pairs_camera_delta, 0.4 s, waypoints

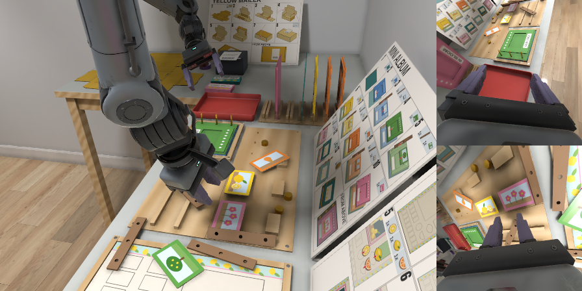R -20 83 629, 31 56 76, -38 81 -44, 32. L -40 -211 1045, 26 88 -41, -89 38 25, 94. Base. Camera 463, -5 -86 -52

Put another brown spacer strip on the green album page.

R: position x=+22 y=+65 z=-80 rotation rx=-21.9 ry=-9.1 rz=+12.5 | L: position x=+0 y=+0 z=+0 rotation rx=+0.1 ry=+0.0 rz=+0.1 | base forward=+0 left=+0 turn_left=+0.0
